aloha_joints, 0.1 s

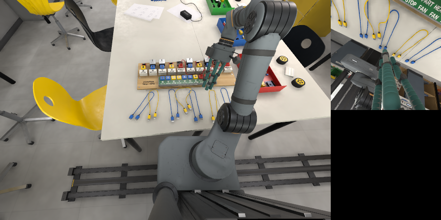R joints 33 -28 30 95 -23 106 -110, 424 -53 144, -50 22 -83, 78 -31 -55, 28. Torso joints 635. Base. Head 0 63. Camera 3 169 698, 45 0 -89, 0 -100 0
[0.581, -0.497, 0.517, 1.662, -0.403, 1.843, -1.912, 0.22, 0.635, 0.000, 0.000, 0.000, 0.000, 1.101]

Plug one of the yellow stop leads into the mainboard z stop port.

[0.591, -0.488, 0.626, 1.660, -0.487, 1.891, -2.051, 0.22, 0.635, 0.000, 0.000, 0.000, -0.001, 1.101]
